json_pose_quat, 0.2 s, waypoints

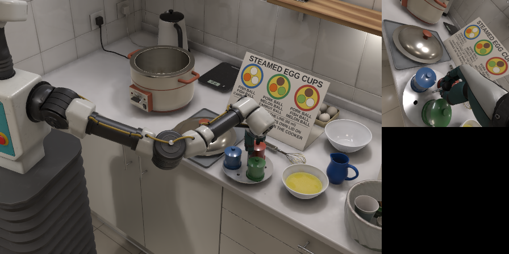R 416 -647 107, 0 0 -100, 92 39 0, 1, tips 15 38 123, 24 57 125, 6 50 123, -10 40 59, -21 39 54. Base. Camera -952 -1046 1236, 73 34 -59, 42 -91 0
{"arm": {"position": [0.416, -0.647, 0.107], "rotation": [0.001, -0.554, -0.832, 0.001], "gripper": 0.001, "thumb": [0.015, 0.038, 0.123], "index": [0.024, 0.057, 0.125], "middle": [0.006, 0.050, 0.123], "ring": [-0.010, 0.040, 0.059], "little": [-0.021, 0.039, 0.054]}, "base": [0.000, 0.000, 0.000]}

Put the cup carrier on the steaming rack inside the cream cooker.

{"arm": {"position": [0.416, -0.647, 0.113], "rotation": [0.003, -0.558, -0.830, -0.001], "gripper": 0.000, "thumb": [0.017, 0.054, 0.117], "index": [0.022, 0.048, 0.122], "middle": [0.005, 0.045, 0.121], "ring": [-0.010, 0.041, 0.057], "little": [-0.021, 0.041, 0.051]}, "base": [0.000, 0.001, 0.000]}
